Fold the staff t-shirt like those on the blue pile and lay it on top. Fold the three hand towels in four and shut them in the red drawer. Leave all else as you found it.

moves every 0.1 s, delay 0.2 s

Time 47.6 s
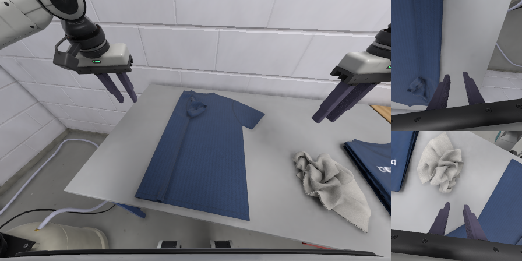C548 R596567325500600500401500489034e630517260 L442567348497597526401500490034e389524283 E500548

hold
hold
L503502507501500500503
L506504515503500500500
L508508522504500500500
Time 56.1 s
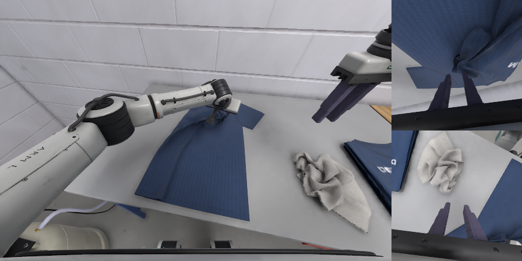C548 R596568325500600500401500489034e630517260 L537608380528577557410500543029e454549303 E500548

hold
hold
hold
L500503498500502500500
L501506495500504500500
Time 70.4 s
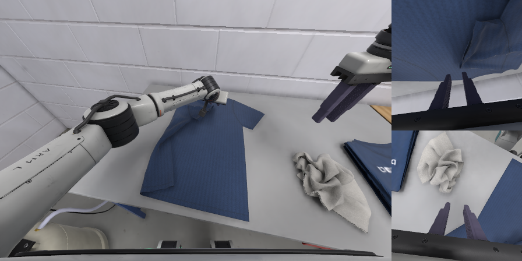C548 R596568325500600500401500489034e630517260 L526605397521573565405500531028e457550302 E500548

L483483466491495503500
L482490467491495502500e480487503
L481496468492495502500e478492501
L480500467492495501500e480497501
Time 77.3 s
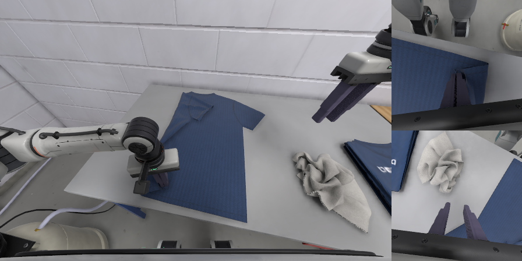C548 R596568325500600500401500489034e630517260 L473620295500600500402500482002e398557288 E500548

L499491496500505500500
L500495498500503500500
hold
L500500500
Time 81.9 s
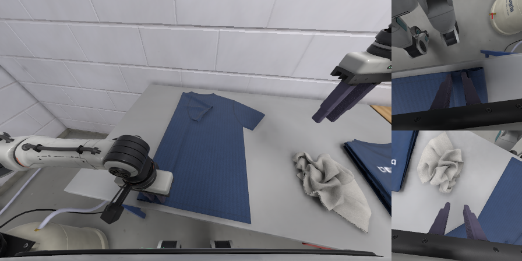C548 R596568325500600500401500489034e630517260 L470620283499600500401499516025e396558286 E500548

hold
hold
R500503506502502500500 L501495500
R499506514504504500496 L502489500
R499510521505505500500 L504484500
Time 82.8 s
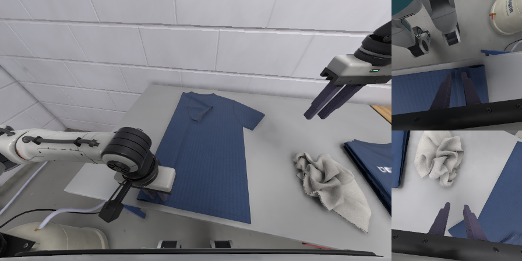C548 R595572333500600507400501497034e629518263 L473614283499600500401499516025e399555289 E500548

R495519537511504500500 L528490505497500501500e530491518
R495520537510503500500 L534491505497500501500e535484520
R495521538510503499500e492504514 L538493505497500500500e538484518
R496521537510503499500e492503513 L541494505497500500500
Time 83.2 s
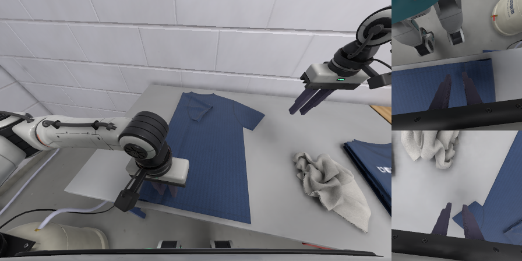C548 R593581351502597523400500506027e626521270 L484607285498600496401499516028e413550298 E500548

R495521535511503499500 L542495502497500500500
R496522533511503499500 L541496498497500500500
R496521532510503499500 L538498495497500500500
R497521530508502499500 L535501492498500499500
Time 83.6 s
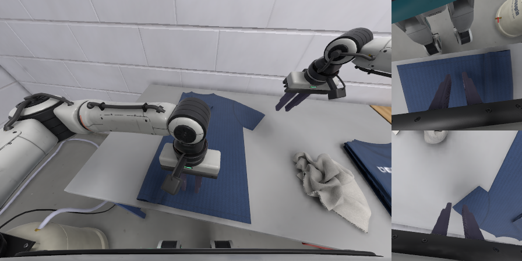C548 R591591367505593537401501511027e622523276 L502605287497600491401499516028e432548303 E500548

R496521527507501500500 L533504489498500499500
R497521526506501500500 L533508487498500500500
R498522525506501499500 L533511486498500500500
R497522524506501499500 L533515485
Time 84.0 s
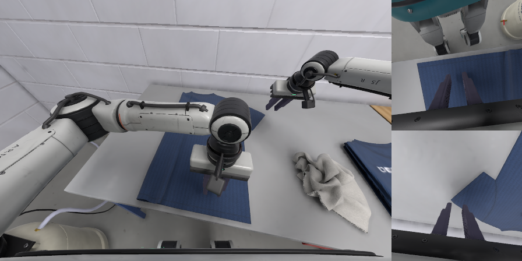C548 R590599378506589546401500514027e619526281 L515605283497599488401499516028e444548304 E500548

R497521522505501499500 L533517484498500499500
R498519518505501499500 L530516485
R499517515505501499500 L525515487499500499500
R500513511 L519512490499500499500
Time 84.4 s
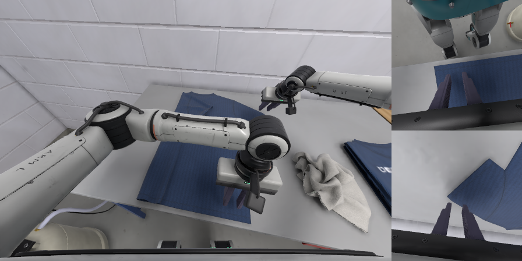C548 R588609389508585552401500516027e613532287 L530611277496599484401499516028e459552301 E500548

R499509507502500500500 L513509493499500500500
L507505496
R500501501
hold
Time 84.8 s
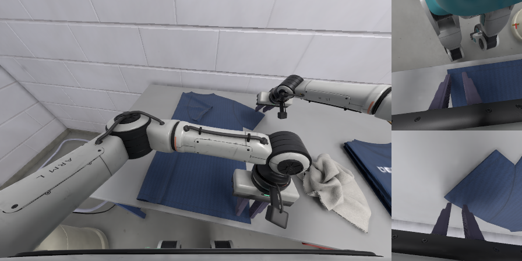C548 R588615394509582556401500516027e609536290 L539617272496598482401499516028e468555298 E500548

hold
R501503502 L499502500
R502505505 L499505500
R501506506 L499506500
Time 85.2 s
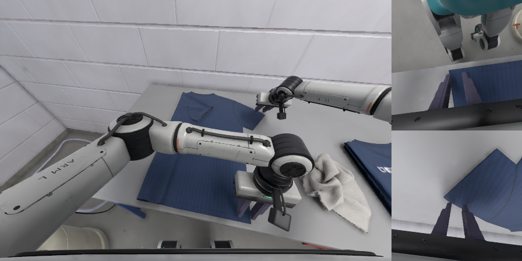C548 R588615394509582556401500516027e609536290 L540617272496598483401499516028e468555297 E500548

R502506506 L498506499
R502507506 L498506499
R501506505 L499506499
R501503503
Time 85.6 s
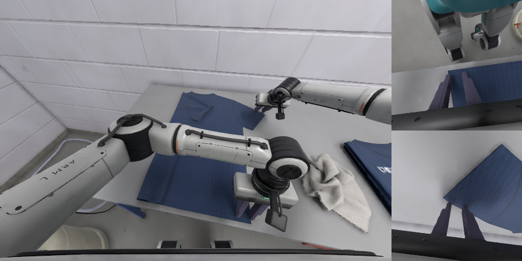C548 R589617396509582556401500516027e607538292 L539620272496598483401499516028e468556297 E500548

L500501500500500500497
hold
hold
L500500500500500500496
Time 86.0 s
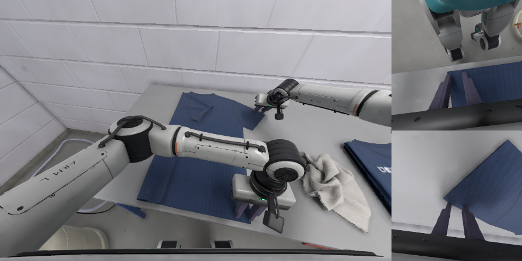C548 R589619398509582556401500516027e606539293 L539621272496598483401499516028e467557297 E500548

L500500500500500500490
L500500500500500500503
hold
hold
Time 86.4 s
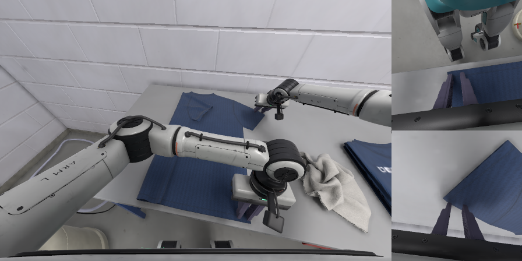C548 R589619398509582556401500516027e606539293 L539621272496598483401499516019e467557297 E500548

hold
L500501500
R500501501 L500502500
hold
R500502501
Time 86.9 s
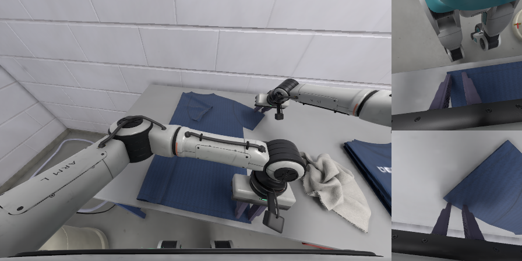C548 R589619398509582556401500516027e606539293 L539621272496598483401499516027e467557297 E500548

L500502500
hold
R499501501
hold
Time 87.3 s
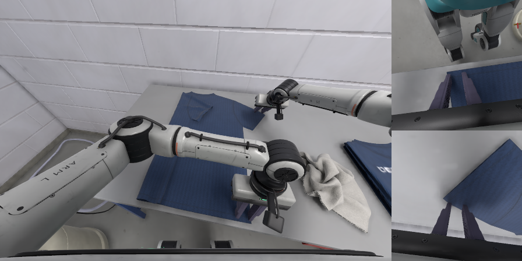C548 R589620398509582556401500516027e606539293 L539621272496598483401499516027e467557297 E500548

R500501501
R501501501
R500502501
R500502501 L500503500
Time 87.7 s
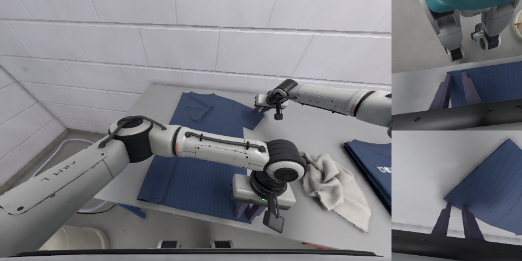C548 R589620399509582556401500516027e605540293 L539621272496598483401499516027e467557297 E500548

R500502501500500500490 L499502500500500500490
R498503501500500500490 L497502500500500500490
R496503501500500500490 L496502501500500500490
R496503501 L495502501499500500490
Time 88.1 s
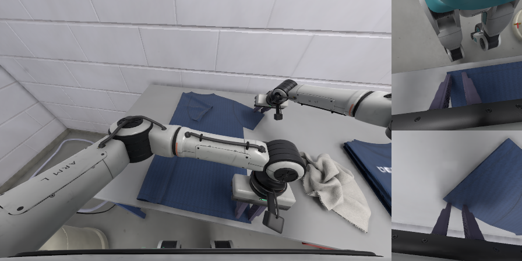C548 R589620399509582557401500516027e605540293 L539621272496598483401499516027e467557297 E500548

R497503501500500500491 L496503501499500500491
R496504501 L496503501
R496504501499500500491 L495503501500500500493
R498504501499500500495 L496503501
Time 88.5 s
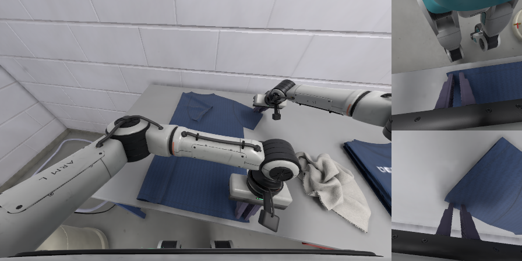C548 R587620400509581557401500516008e604540294 L537621272497598482401500517008e465558298 E500548

hold
R499505500
L499503501500499501495
hold
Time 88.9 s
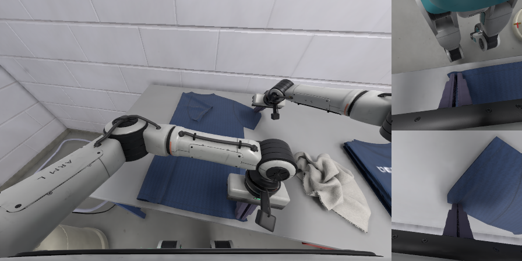C548 R587620400509582557401500516002e603540295 L536621272497598483401500517006e464558298 E500548

hold
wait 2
R499500500 L499501501
R499495500 L499499501500500499500
R498487501 L499496500
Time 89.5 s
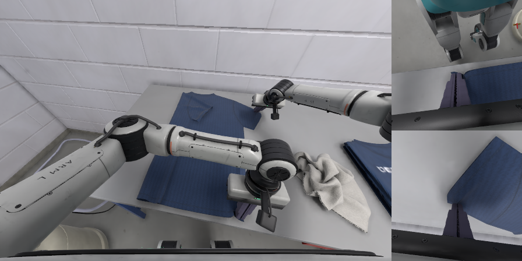C548 R587620400509582557401500516002e603540295 L536621272497598483401499516002e465558298 E500548

R496480501 L498492500500500499500
R494477501500499499500 L497490500500500499500
R493475501 L497490501500500498500
R491475502501499500500 L496491501500500497500
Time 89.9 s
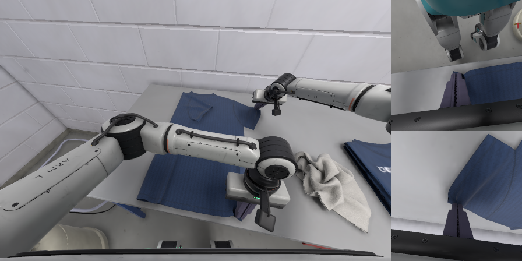C548 R585612400509582557401500516002e604537294 L535618272499599483401501516002e463556299 E500548

R490476502501499500500 L496491501500500497500
R487477502501498500500 L495491501499500497500
R484478503501498500500 L493491500499500496500
R482479503501498500500 L492491501500500496500
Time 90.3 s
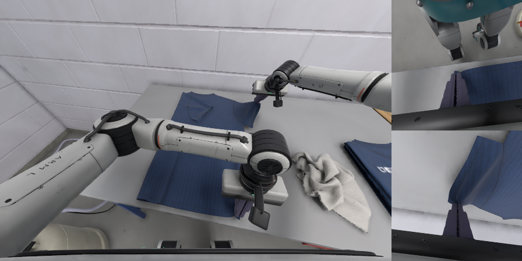C548 R580602401508581558401500514002e603532294 L533614273503598483401506516002e458556300 E500548

R480481503502498500500 L492492501500500496500
R480482503502497500500 L492493501500500496500
R480484503502497500500 L492494502500499495500
R478485504502497500500 L492494502500499494500
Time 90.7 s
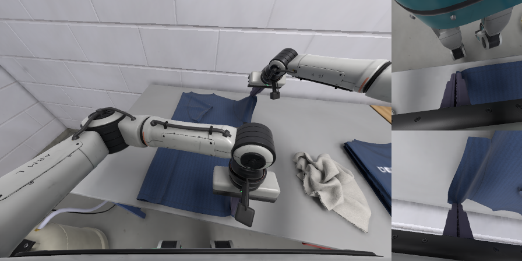C548 R573594402507580560401500511002e602529295 L530611273509598483402512516002e453556301 E500548

R477485504502497500500 L491494502500500494500
R479488503502498500500 L491495501500500495500
R481491503501498500500 L492497501500499496500
R486494502501498500500 L494498501
